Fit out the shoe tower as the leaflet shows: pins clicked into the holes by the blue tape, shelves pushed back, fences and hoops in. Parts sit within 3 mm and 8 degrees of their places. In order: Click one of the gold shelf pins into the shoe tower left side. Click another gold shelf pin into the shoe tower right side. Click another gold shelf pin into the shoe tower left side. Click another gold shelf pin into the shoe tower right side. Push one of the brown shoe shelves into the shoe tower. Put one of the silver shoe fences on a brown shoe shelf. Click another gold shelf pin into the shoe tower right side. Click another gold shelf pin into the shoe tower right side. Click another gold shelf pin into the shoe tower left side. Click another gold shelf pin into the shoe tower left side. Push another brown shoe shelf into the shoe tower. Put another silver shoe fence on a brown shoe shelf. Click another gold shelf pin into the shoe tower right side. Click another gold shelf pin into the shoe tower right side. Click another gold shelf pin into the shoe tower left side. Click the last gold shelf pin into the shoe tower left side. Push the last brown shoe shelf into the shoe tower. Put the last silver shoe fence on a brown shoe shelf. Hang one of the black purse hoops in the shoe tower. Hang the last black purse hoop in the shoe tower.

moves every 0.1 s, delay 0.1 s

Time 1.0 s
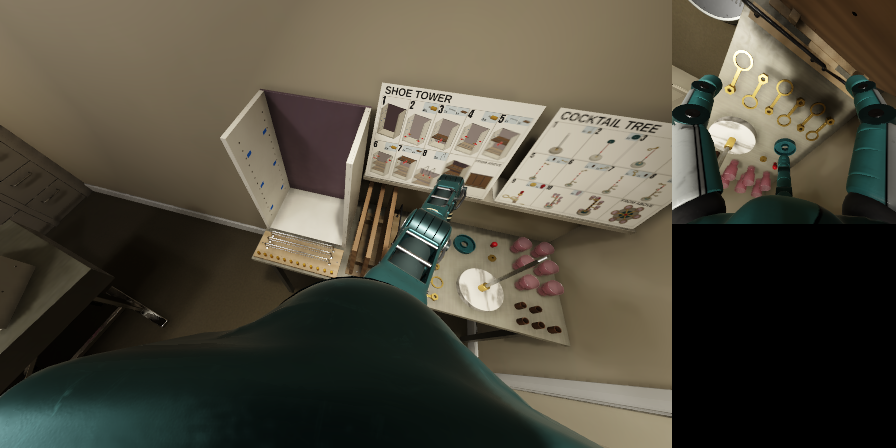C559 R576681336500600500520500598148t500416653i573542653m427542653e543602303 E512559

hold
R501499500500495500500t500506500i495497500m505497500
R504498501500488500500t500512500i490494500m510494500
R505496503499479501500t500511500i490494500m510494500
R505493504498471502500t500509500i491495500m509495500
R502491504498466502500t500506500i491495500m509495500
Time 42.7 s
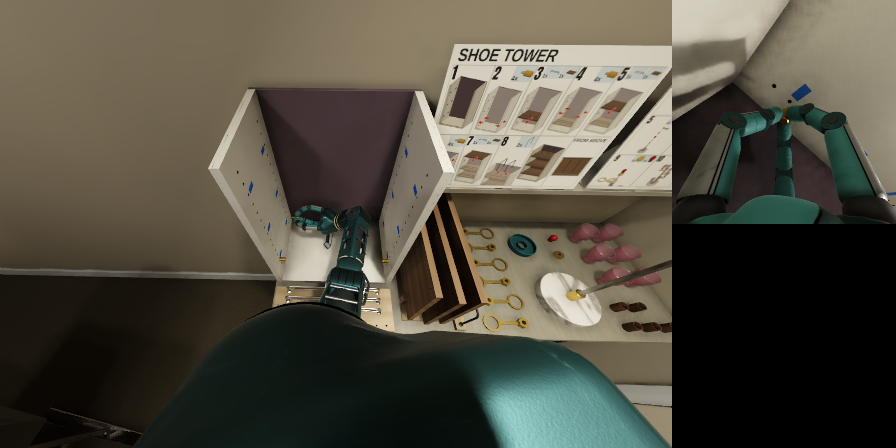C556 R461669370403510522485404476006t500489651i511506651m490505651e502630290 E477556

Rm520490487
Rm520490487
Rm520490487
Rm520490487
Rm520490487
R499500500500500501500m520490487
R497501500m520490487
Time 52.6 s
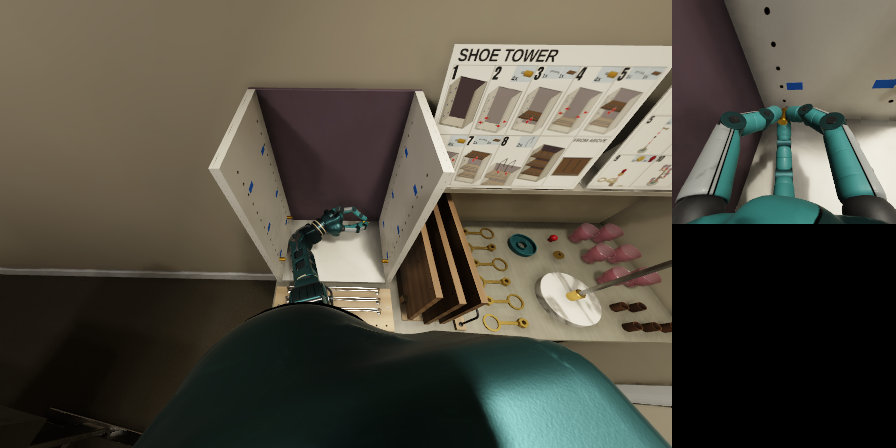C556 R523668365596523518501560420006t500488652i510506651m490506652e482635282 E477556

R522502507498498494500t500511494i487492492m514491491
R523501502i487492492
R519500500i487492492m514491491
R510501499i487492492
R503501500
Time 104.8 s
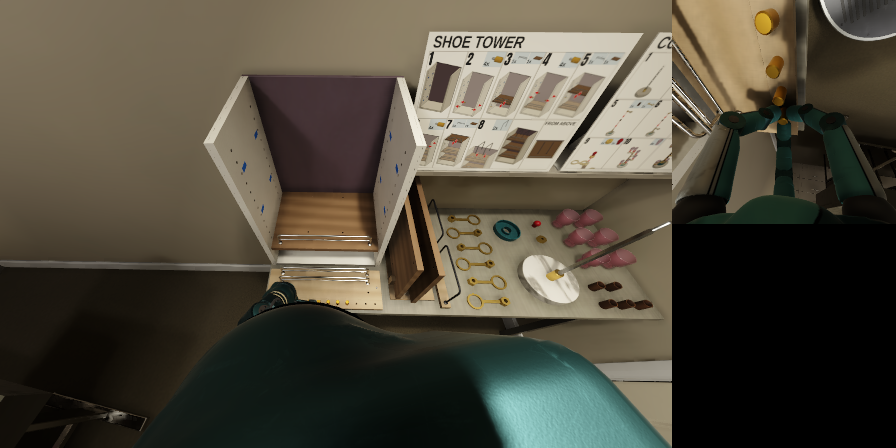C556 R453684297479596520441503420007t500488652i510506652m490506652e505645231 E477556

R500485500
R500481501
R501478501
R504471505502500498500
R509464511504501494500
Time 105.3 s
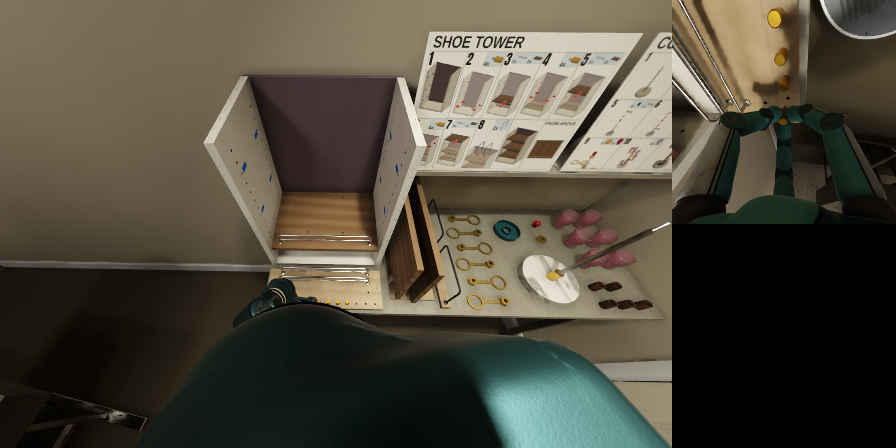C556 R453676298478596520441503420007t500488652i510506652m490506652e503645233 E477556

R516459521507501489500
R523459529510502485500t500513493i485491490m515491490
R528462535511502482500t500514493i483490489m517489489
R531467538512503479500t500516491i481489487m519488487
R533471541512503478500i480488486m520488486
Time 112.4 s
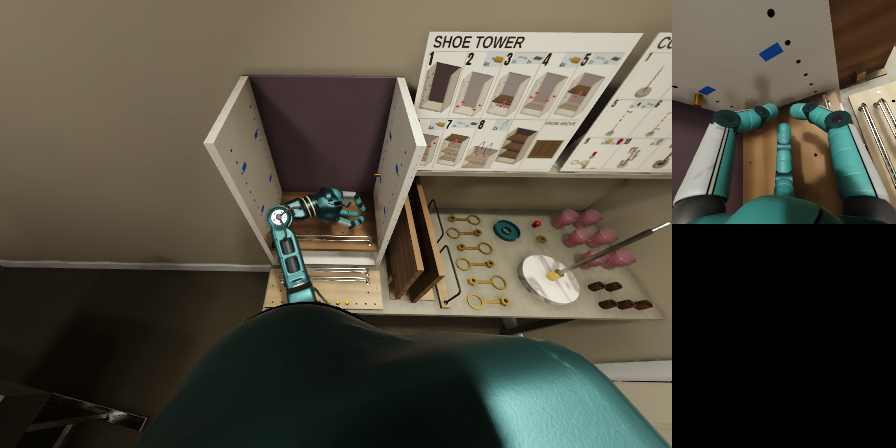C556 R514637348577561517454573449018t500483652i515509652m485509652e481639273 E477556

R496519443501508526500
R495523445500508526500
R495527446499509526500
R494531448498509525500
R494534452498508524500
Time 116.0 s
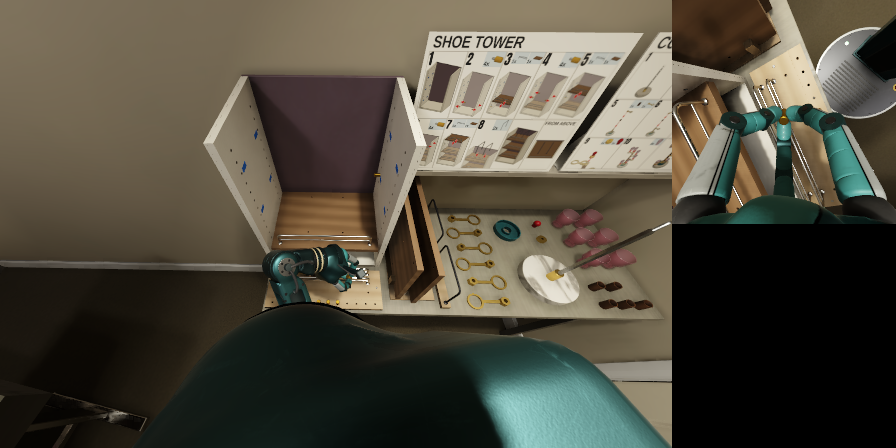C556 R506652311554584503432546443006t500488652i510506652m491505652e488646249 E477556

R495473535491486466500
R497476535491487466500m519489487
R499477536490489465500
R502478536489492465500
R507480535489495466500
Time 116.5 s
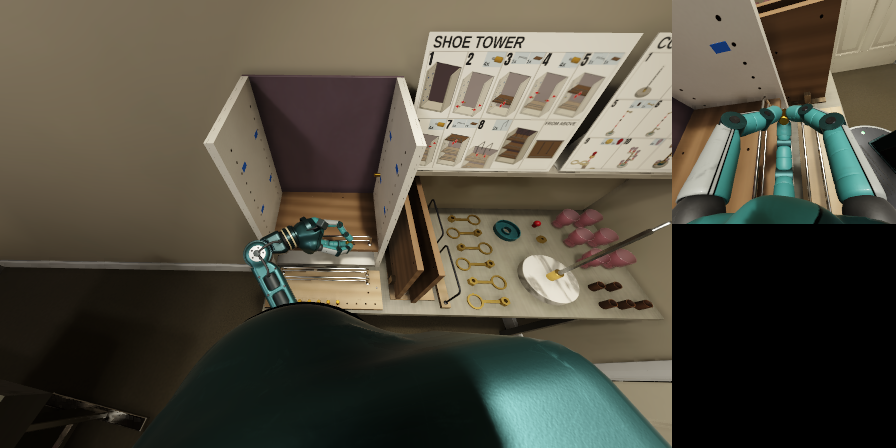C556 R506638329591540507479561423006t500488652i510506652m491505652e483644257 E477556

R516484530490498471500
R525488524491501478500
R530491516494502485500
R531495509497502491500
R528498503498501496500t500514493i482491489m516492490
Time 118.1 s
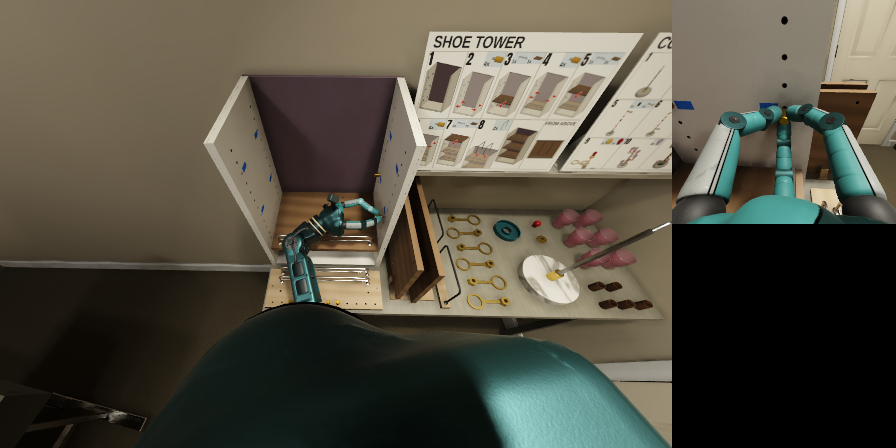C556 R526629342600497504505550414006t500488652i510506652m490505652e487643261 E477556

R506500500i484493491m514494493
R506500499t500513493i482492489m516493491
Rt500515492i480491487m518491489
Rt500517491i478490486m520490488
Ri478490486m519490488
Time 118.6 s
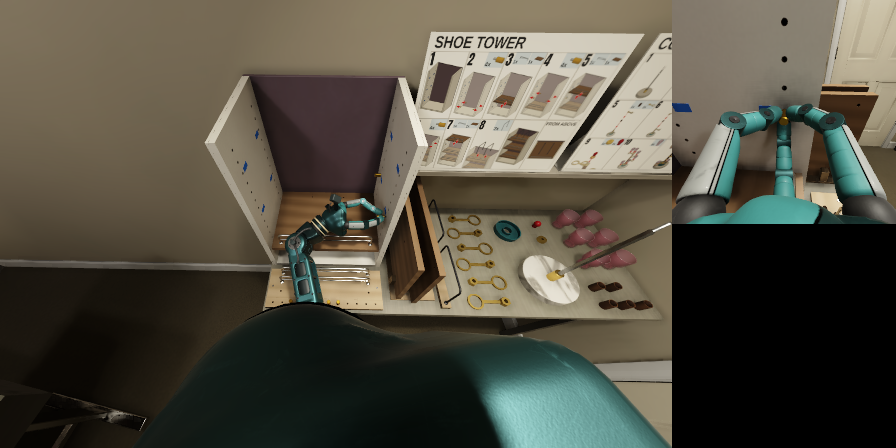C556 R528629342600496504505550414006t500488652i510506652m491505652e488644261 E477556

Ri478490486m519491488
R507501499t500524484i469484475m528485477
R512501499t500530478i463481465m535481468
R516501498t500531478i462480465m535481468
R520501497i462480465m535481469
R521502497m535480467
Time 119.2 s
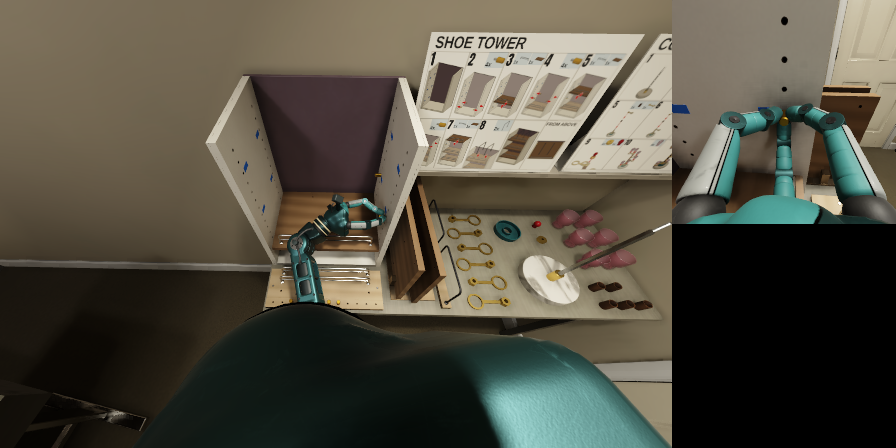C556 R530629342600496505506550414004t500489651i510506651m492505651e489644260 E477556

R517501496
R513501497
R504501499
R500500499
R500500499
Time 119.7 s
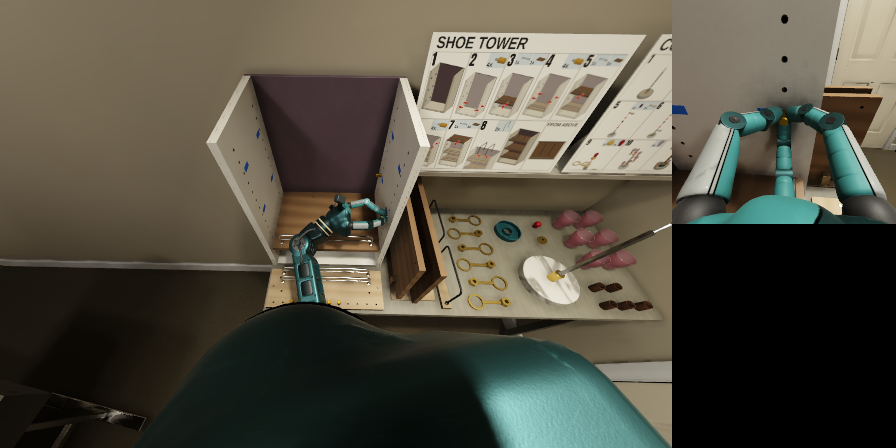C556 R530629342600496504506550414004t500489651i510506651m492505651e489644260 E477556

R500500499
hold
R500500499
Rt500516491i479488486m520488486
R499499500t500501500i499500500m501500500
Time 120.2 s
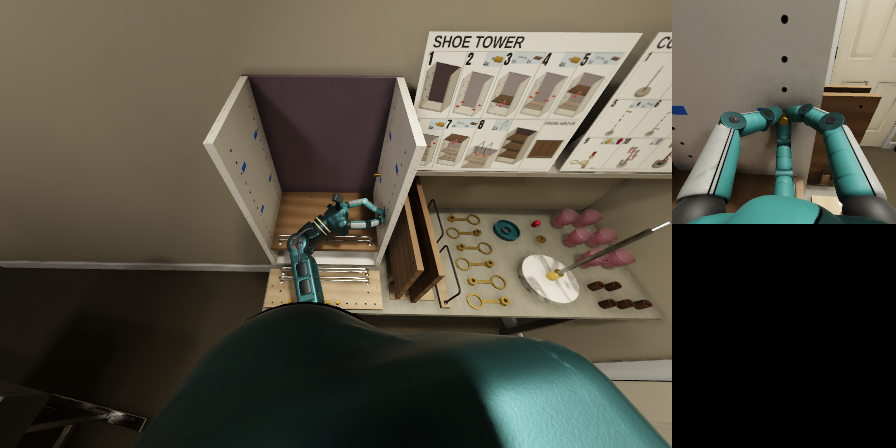C556 R529629342600496504505550414004t500489651i510506651m492505651e488644261 E477556

R495499500t500499500i501500500m499500500
R488499500t500499499i501501499m499500499
R482499500t500499499i501500499m499500499
R479500500t500498499i501501499m499501499
R474501498501499503500t500498500i502501500m497501500
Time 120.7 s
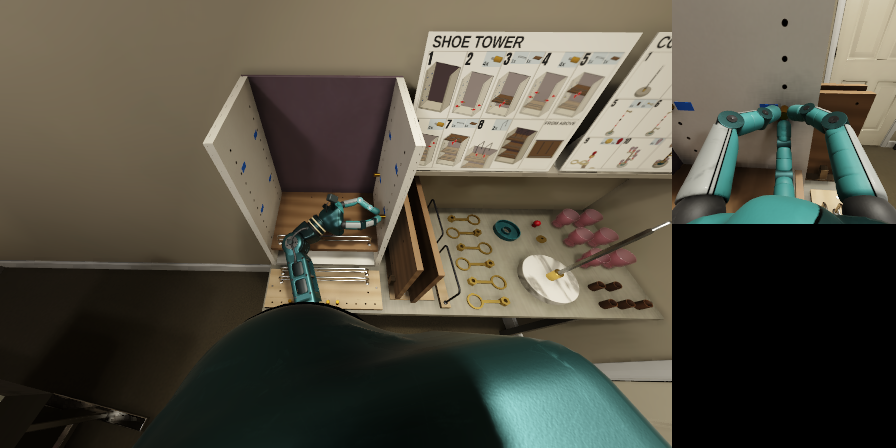C556 R524629342600496504505550414009t500487651i512507651m489506651e486643262 E477556

R466504495501497507500t500497501i503502501m497502501
R458508488502494513500m497502501
R452513480504492522500t500498501
R452517474504492529500m498501501
R456520470504493533500
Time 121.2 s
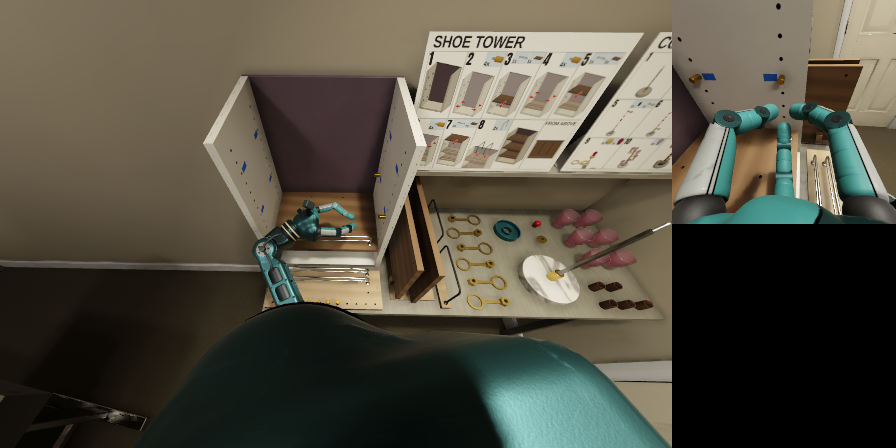C556 R505633337598516512502554416016t500483652i514508652m486508652e482643259 E477556

R462522468503494535500
R466524467502496537500
R467524467500497537500
R468525466499498537500
R469527466498499537500
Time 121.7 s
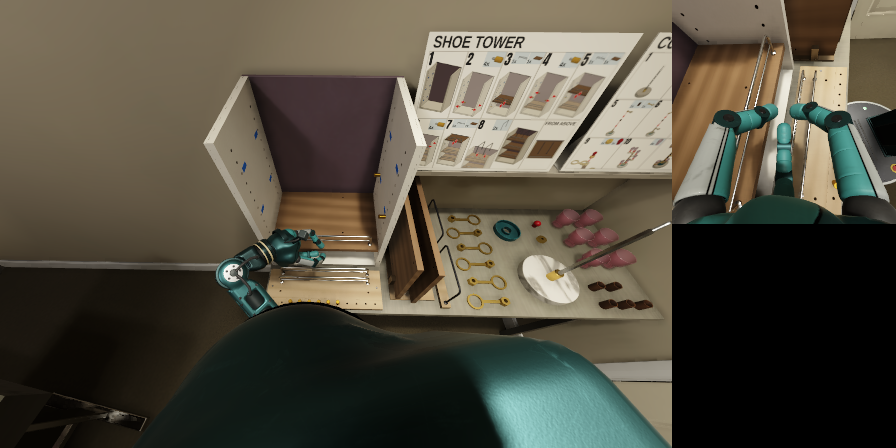C556 R483647321566571524476551417018t500483652i515508652m485509652e482645251 E477556

R470529465497500537500
R472532466496500535500
R474537469496501533500
R478539475496501527500
R485538483496501519500
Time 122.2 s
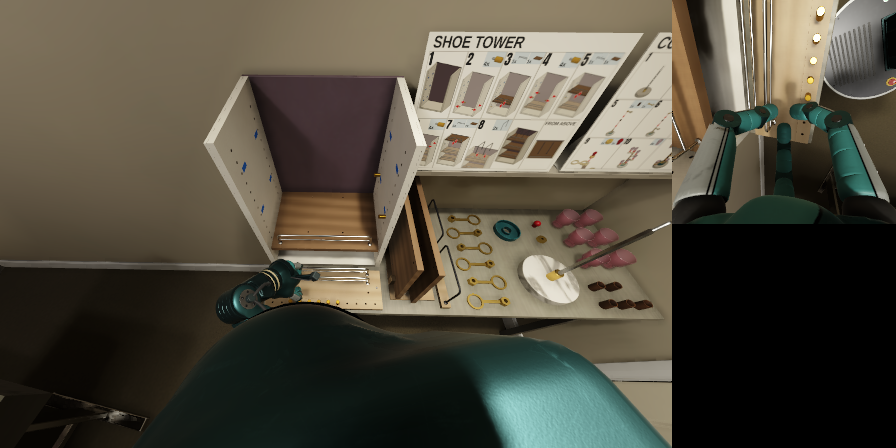C556 R465664302509597521452522415018t500483652i515508652m485509652e495646239 E477556

R492534491497501511500
R497527497
R499521499
R500517500
R501512500
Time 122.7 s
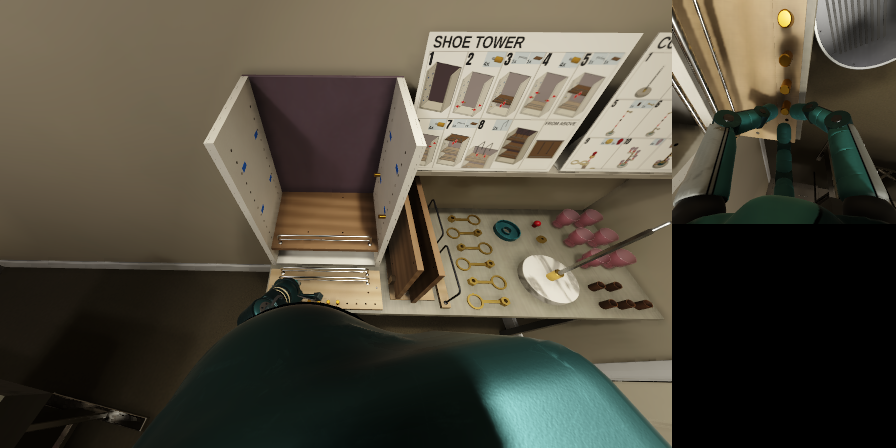C556 R460681297491598517448510415018t500483652i515508652m485509652e504645231 E477556

R501506500
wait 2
Rt500502500i498499500m502499500
Rt500505500i496498500m504498500
hold
Rt500505500i496498500m504497500
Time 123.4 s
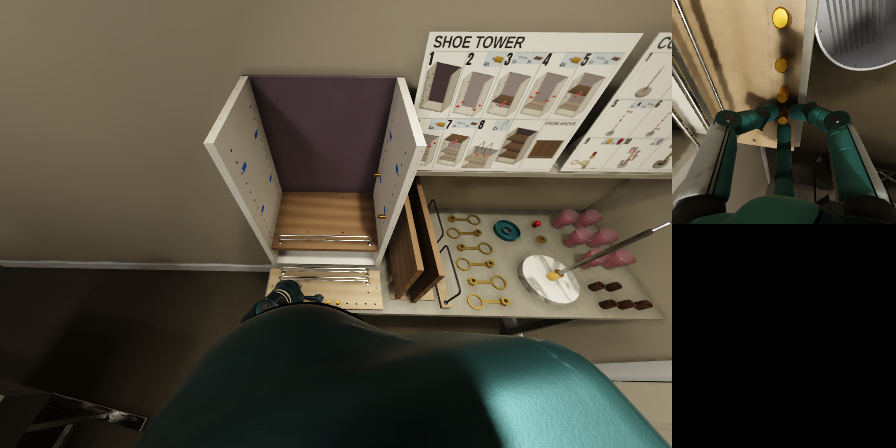C556 R460684297491598517448510415014t500485652i513508652m486508653e505644231 E477556

Rt500501500i496498500m504497500
Ri499500500m501500500
Rt500507496i492495495m508495495
Rt500514492i484491489m516491489
R500499500t500518490i479488485m521488485
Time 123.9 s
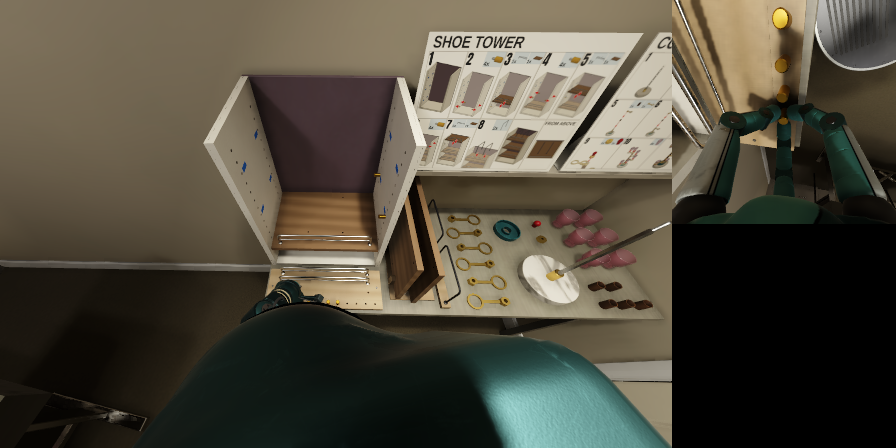C556 R460684297491598517448510415009t500487652i511506653m489506653e505644231 E477556

R500493500
R499485500t500516491
R499481501t500511495i486492492m514492492
R500478502500500501500
R500471506499501504500
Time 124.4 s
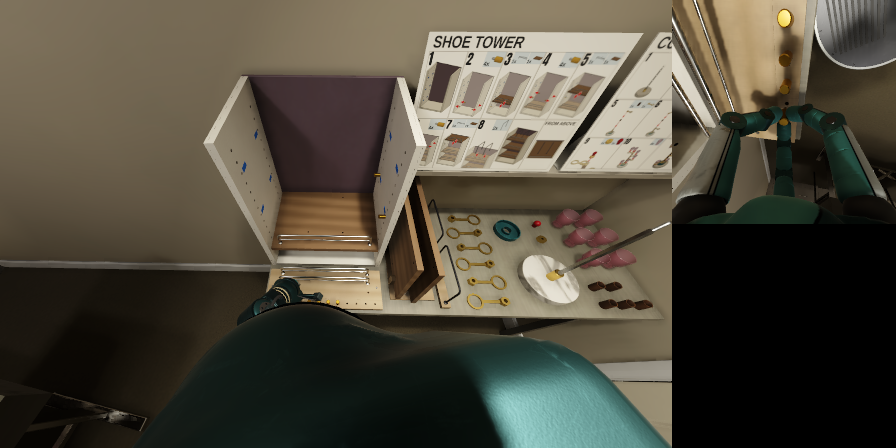C556 R460679297491598517448510415006t500489652i510506652m490506652e503645232 E477556

R500464513498503507500m514492491
R499461526497505512500
R499461537497506517500
R500462545497506522500
R502464549497506526500t500512493i485491490m515491490
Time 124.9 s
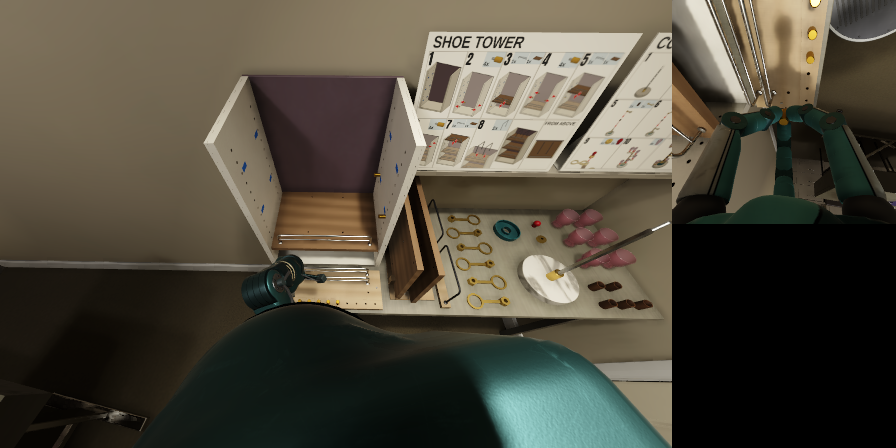C556 R459660308474595514442496419006t500489652i510506652m490506652e492646243 E477556

R505467552497506528500t500514493i483490489m517490489
R507469553497506528500t500515491i481488487m519489487
R507473554496506527500t500516491i480488486m520488486
R507476557495506527500i480488486
R507481558495506527500i480488486
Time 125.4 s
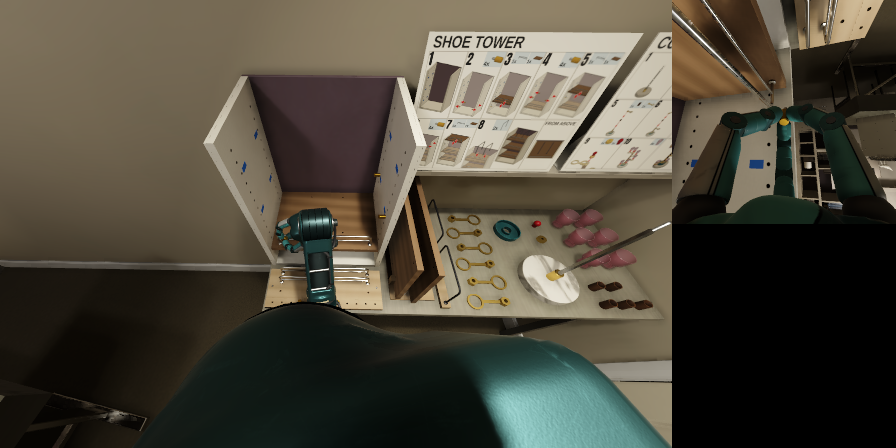C556 R460642336432572514444461427006t500489652i510506652m490506652e491641269 E477556

R507485559494507526500
R506489559493507526500
R505491558492507525500
R502493553492506524500
R498495547492504522500
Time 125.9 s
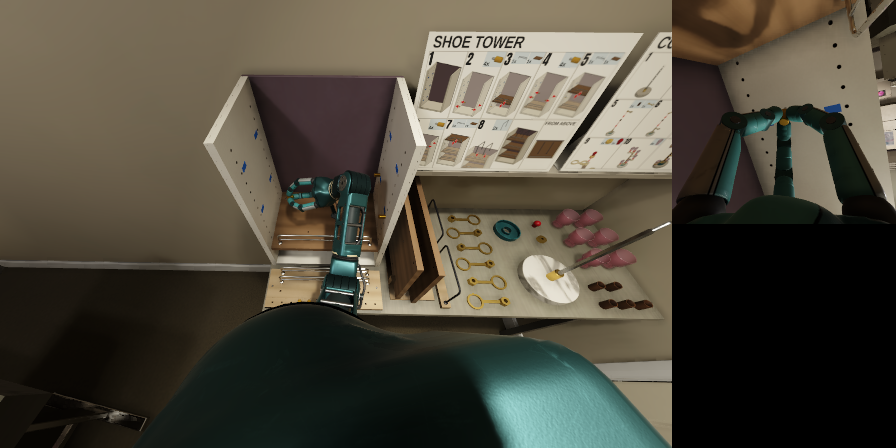C556 R463633368407534516464429439006t500489652i510506652m490506652e501630290 E477556

R493496536493501520500
R489497524494499517500
R482498514496499511500
R477499507497499506500t500513493i483490489m517490489
R477500502t500510494i486491491m514492491
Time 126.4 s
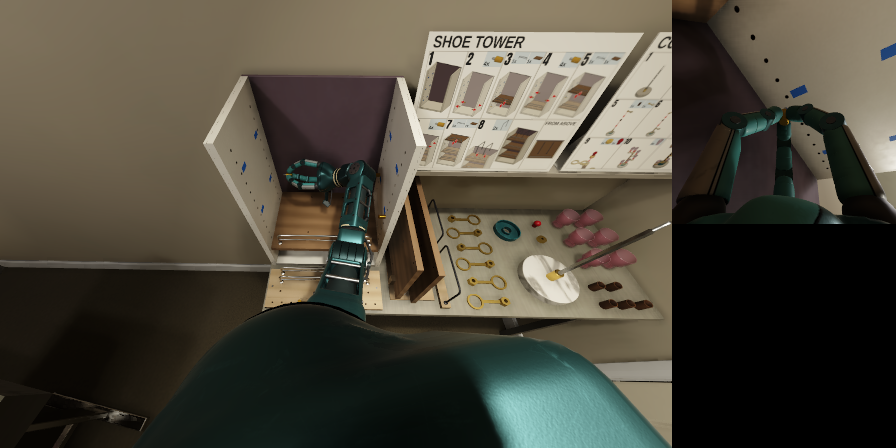C556 R459629385401502515490414449006t500489652i510506652m490506652e503618303 E477556

R481501500i486491491
R490501499i486491491
Rt500511495i486491491m514492492
R500500500
R500500500500500501500
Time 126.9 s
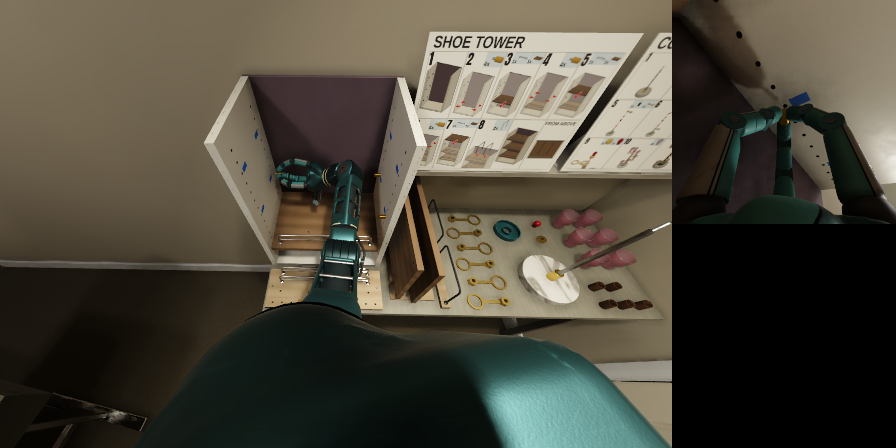C556 R452629386401501515492413451006t500488652i510506652m490506652e500618304 E477556

hold
hold
R499501500500500502500
R499502501500500503500
R498501501500499502500
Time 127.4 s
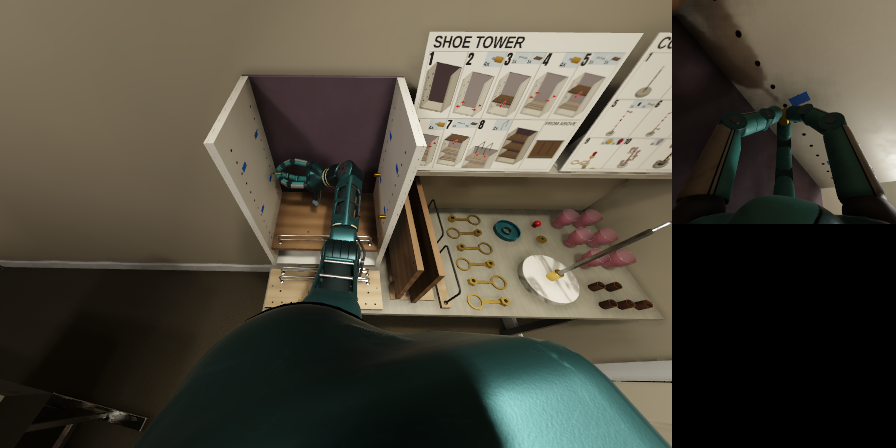C556 R452629386401499515494413450006t500489652i510506652m490506652e500618304 E477556

R498500500
R496500500
R494500500
R494499500
R494500499t500512494i485490491m515491491
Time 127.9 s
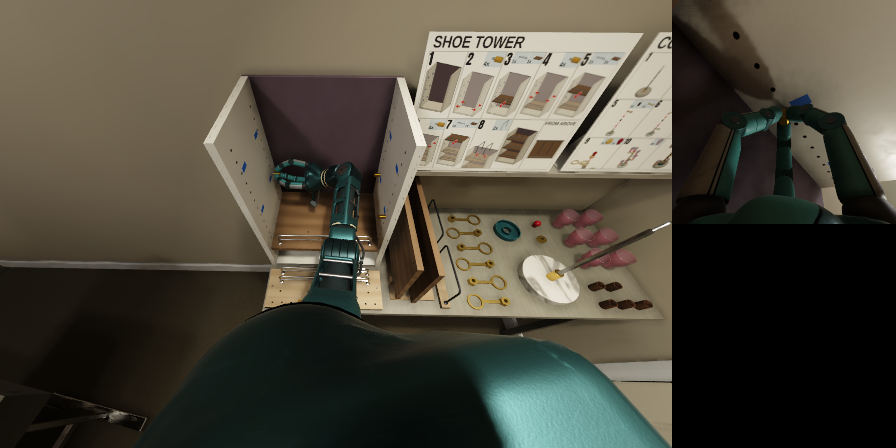C556 R450629386401497514496413450006t500489652i510506652m490506652e499618304 E477556

R494500500t500513493i483489489m517490489
Rt500515492i482488487m519489487
Rt500516491i481487486m520488486
Ri481488486
R495500499t500519489i477485483m523486483
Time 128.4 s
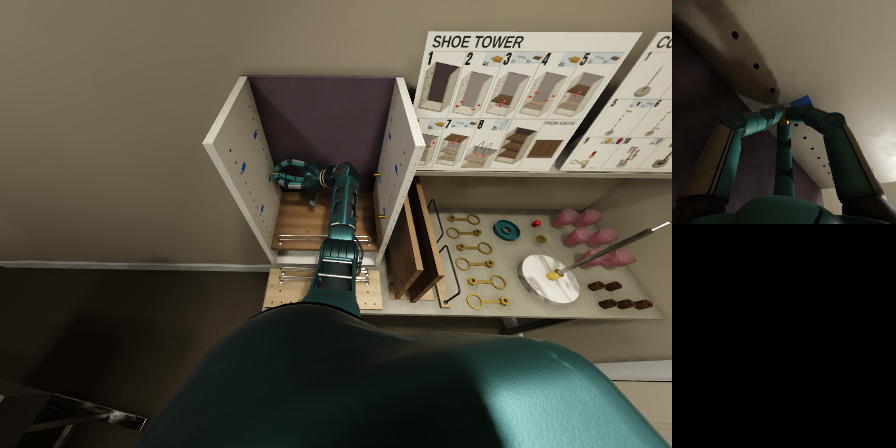C556 R449629387401497514496413450006t500489652i510506651m490506652e499618304 E477556

R490500499t500528480i467480469m534480469
R485500498t500530478i465479466m536479466
R481500497i465479466
R478500497i465479467
R480500497
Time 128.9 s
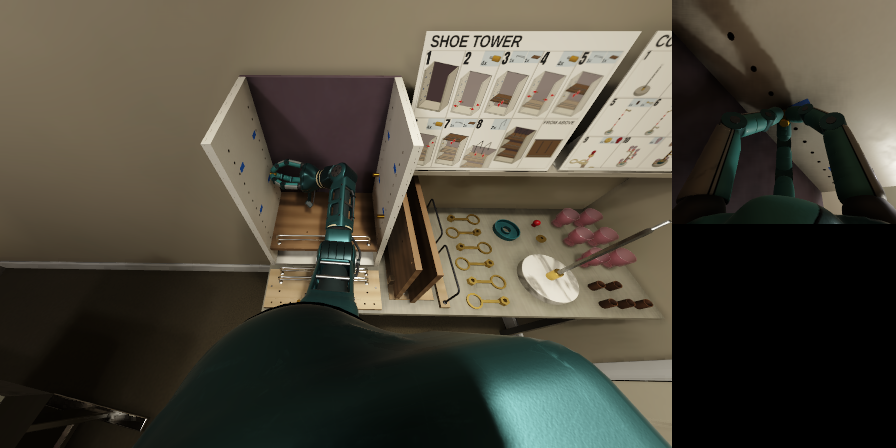C556 R446629386401497515495413450004t500490651i509505650m490506651e496619303 E477556

R483500497
R491500498
R499500499
R499499499500499500500
R499499499
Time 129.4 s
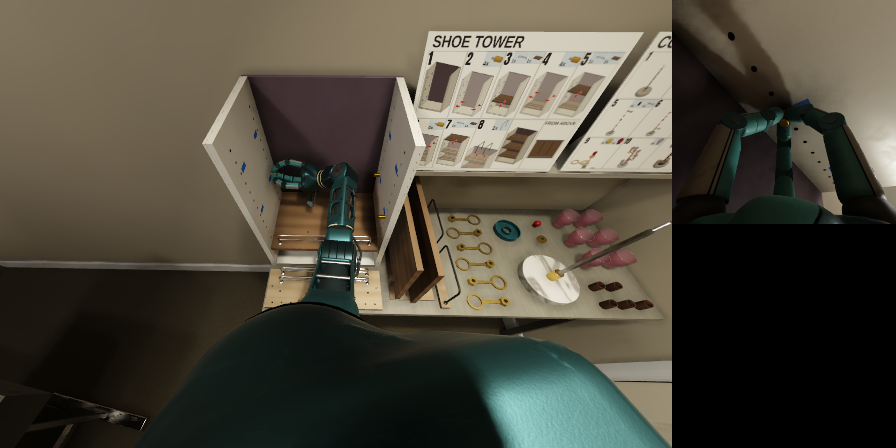C556 R448629386401497514496413450004t500490651i509505651m490506651e498619304 E477556

R499500499
R499500499
hold
R500499499t500523485i471483476m529483476
Rt500508496i489494494m511494494
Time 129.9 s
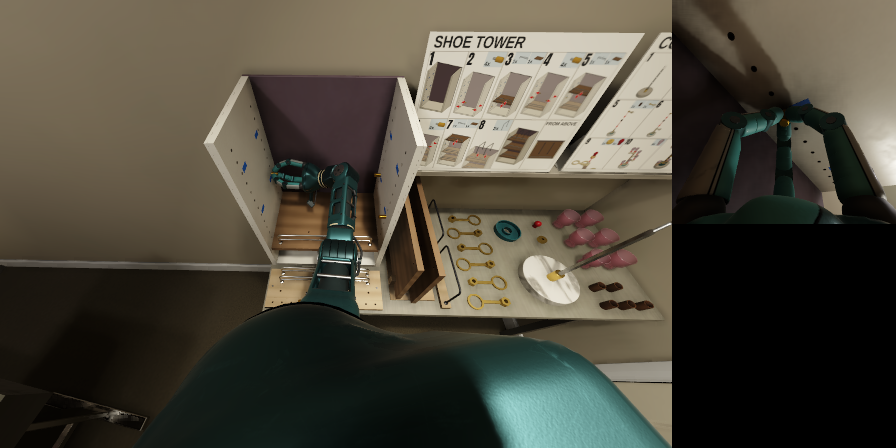C556 R448629386401496514496413450004t500490651i509505651m490506651e498618304 E477556

R502499500t500499500i500500501m500500501
R509499500t500499500i501500500m499500500
R516499500t500499499i501501499m499501499
R521500499t500499499i501501499m499501499
R522500498501501498500
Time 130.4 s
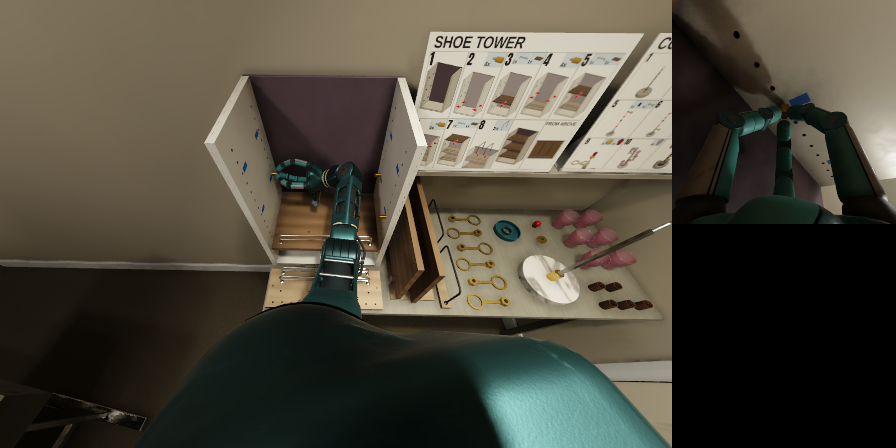C556 R453629386401497514496413450009t500487651i511507651m489506651e500618304 E477556

R521502493502501494500t500497501i502501501m497502501
R518504486504501489500t500497502i502501501
R513505473507499483500i502501501
R509506462510496478500t500498501i502501501
R505507451511493475500m499501500
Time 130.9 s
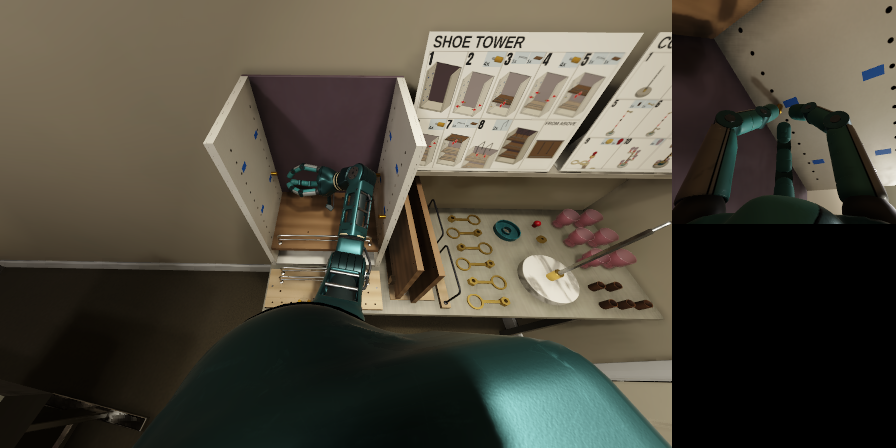C556 R462631378402516515479420443015t500484653i514508652m486508652e503623298 E477556

R503509443512490473500t500499500
R501510439511488473500
R500511438509487473500
R499514438508486473500
R499518439507485474500
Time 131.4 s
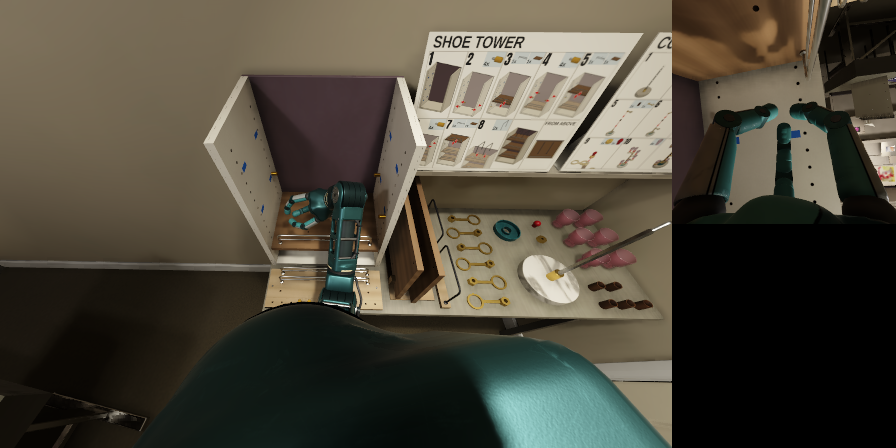C556 R464638346420560506458451424018t500483653i515508653m485509652e498636281 E477556

R500523441505485474500
R500527442504485473500
R500531444503486473500
R501535448502486475500
R502541453501487477500
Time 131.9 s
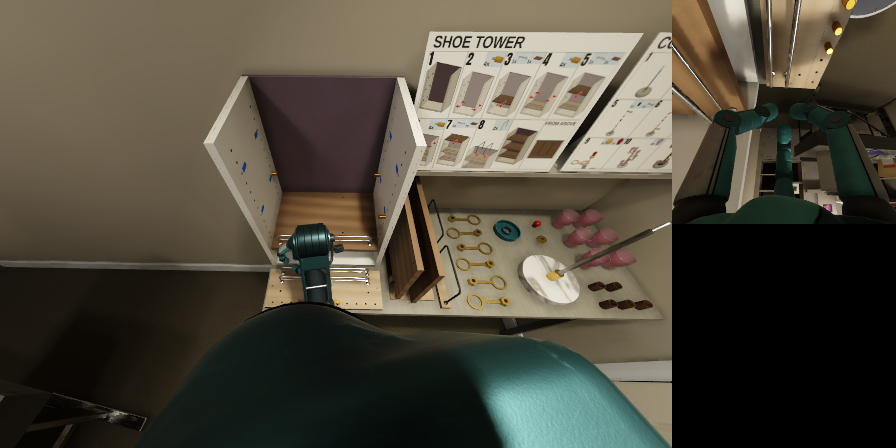C556 R466653315458591496462479410018t500483653i515508653m485509652e490644259 E477556

R502544459501489479500
R502544470501492484500
R502542482500494490500
R501534492500497496500
R500526497500499499500
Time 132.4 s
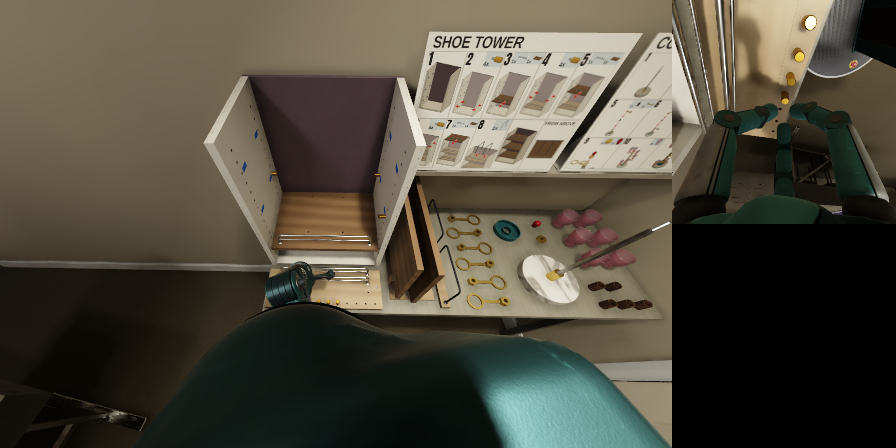C556 R468676298488599493473490404018t500483653i515508653m485509652e496646233 E477556

R500520499
R500516500
R500509500
R500503500
hold
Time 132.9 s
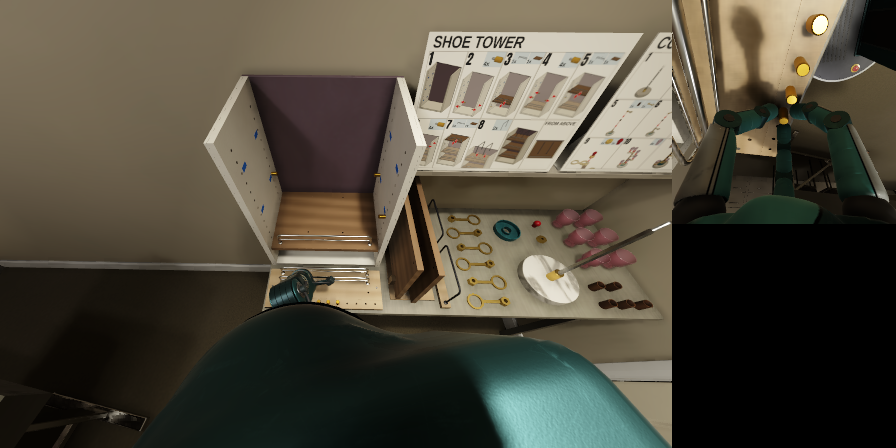C556 R468684298488599493473490404018t500483653i515508653m485509652e499645229 E477556

hold
Rt500505500i495497500m504498500
hold
Rt500505500i495497500m504498500
Rt500506499i495497499m504498500
Rt500500499i499499499m504498500
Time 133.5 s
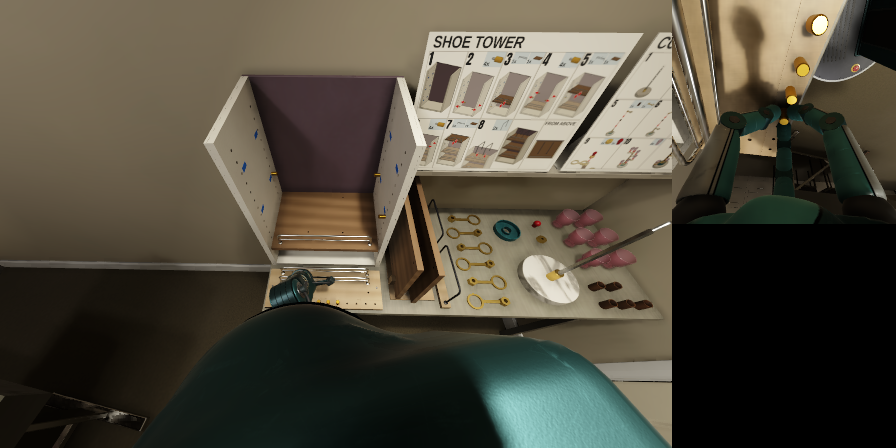C556 R468684298488599493473490404009t500487653i511506654m488507653e499645229 E477556

Rt500504498i494496497m504498498
Rt500511494i486492491m512493492
Rt500514493i482490489m515492490
R500496500
R500489500
R500483501
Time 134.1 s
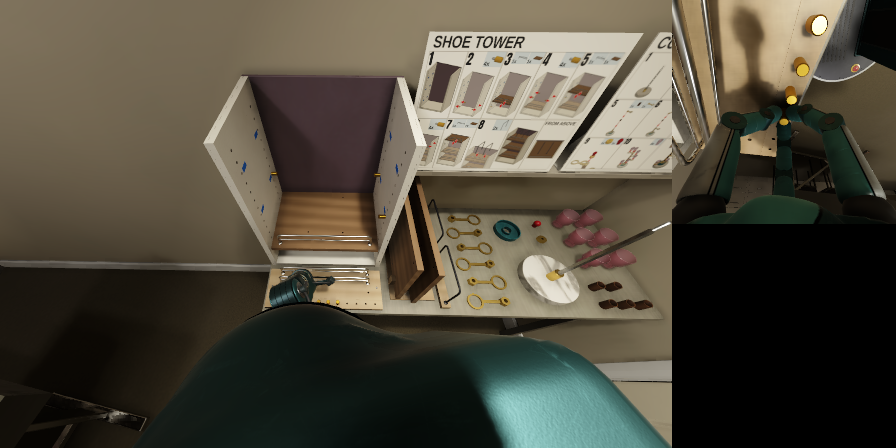C556 R468684298488599493473490404006t500488652i510506653m490506652e499645229 E477556

R500479501i484490490
R499474503500502503500
R498466508499505507500
R497460517497510514500
R496458527495515523500t500513493i483490489m514492491
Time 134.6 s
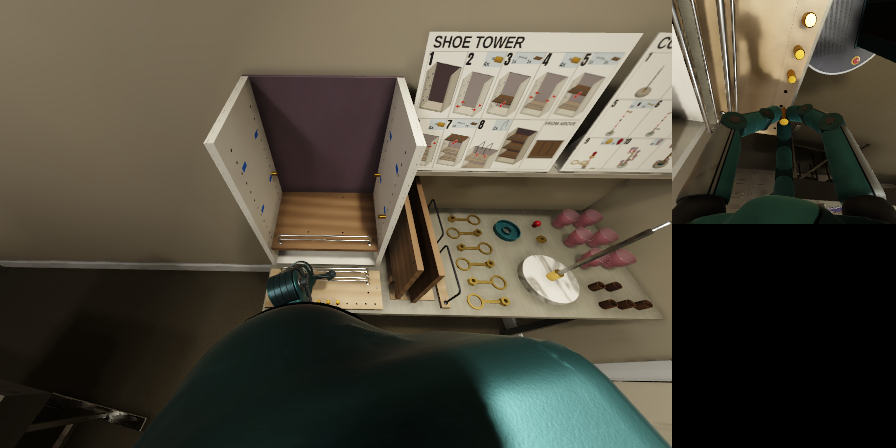C556 R467671299483598494470489405006t500488652i510506653m490506652e495646235 E477556

R495461534494518528500t500512494i484490490m513492492
R496465537493518530500i484490490
R497470538492518531500i484490490
R497473538491517531500
R496475537490516532500t500514493i482489488m515491490
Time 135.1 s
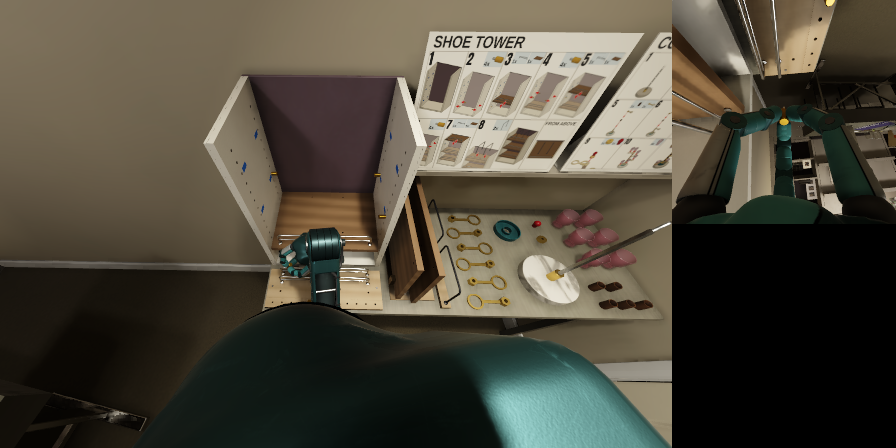C556 R464650317435576497455458421006t500488652i510506653m490506652e493644257 E477556

R496476536489514532500t500516492i480488487m517490489
R496477535487512532500t500517491i478486485m519489487
R495479533486510533500i478486485
R495481528487507531500i478486485
R495484521489503528500i478486485
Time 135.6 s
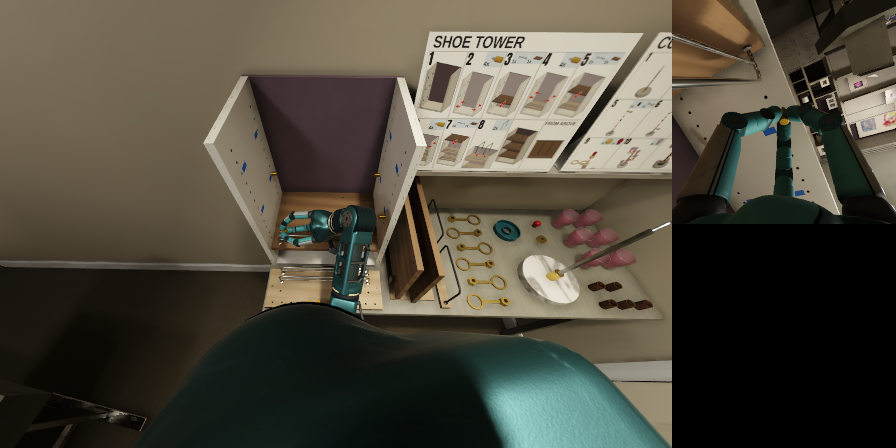C556 R460636337403526505476420445006t500489652i510506653m490506652e499641269 E477556

R491488513492500521500
R486493507495499513500t500512494i485490490m513492492
R483497503497499507500i485490490
R482499501i484490490
R486500500i484489490
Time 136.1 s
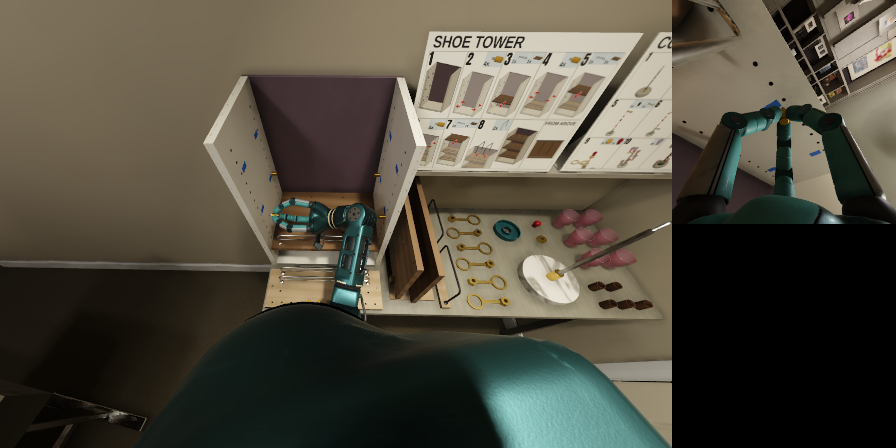C556 R455629344400492505505410458006t500488652i510506653m490506652e499640273 E477556

Ri484489490
Ri484489490
Ri484489490
Ri484489490
Ri484489490
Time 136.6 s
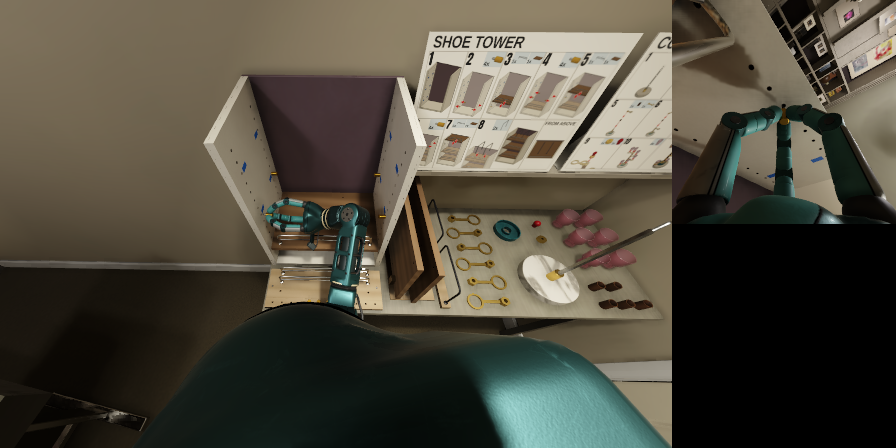C556 R451629344400492505505410458006t500488652i510506653m490506652e498640273 E477556

Ri484489490
R499500500500498501500i484489490
R499500500500497502500i484489490
R498500500500498502500i484489490
R497500500i484489490
R496500500i484489490
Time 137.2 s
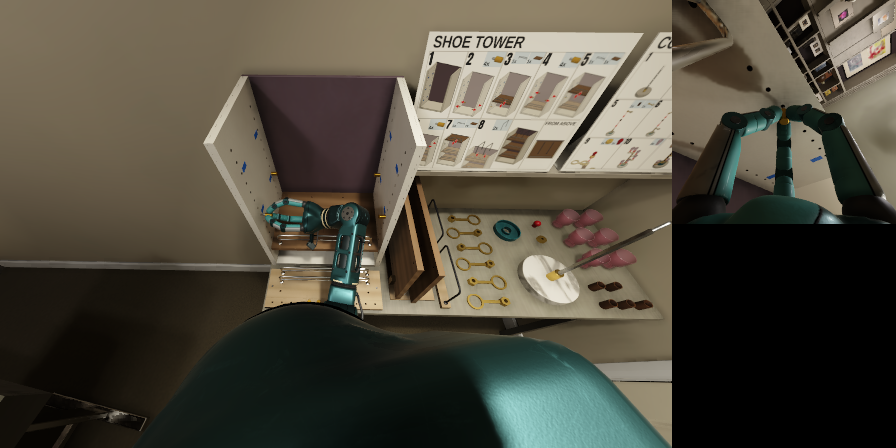C556 R451629344401490502508410458006t500488652i510506653m490506652e498639273 E477556

R494500500i484489490
R494500500i484489489
R494500499t500513493i483488488m514492491
Rt500515492i481487487m516491490
Rt500516491i480486485m518489488
